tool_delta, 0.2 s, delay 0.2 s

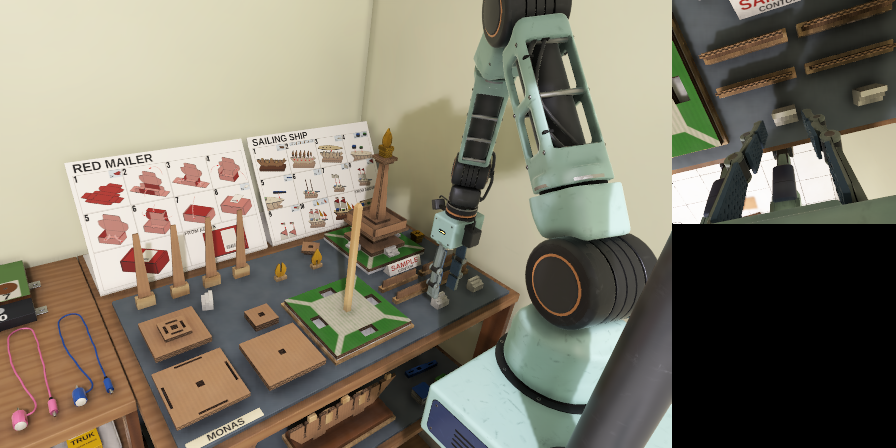R 292 605 854, -1 100 0, 81 0 59, 52. Base. Camera 674, 4 48 88, 100 -8 0

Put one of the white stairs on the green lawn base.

R500502523 B500500500
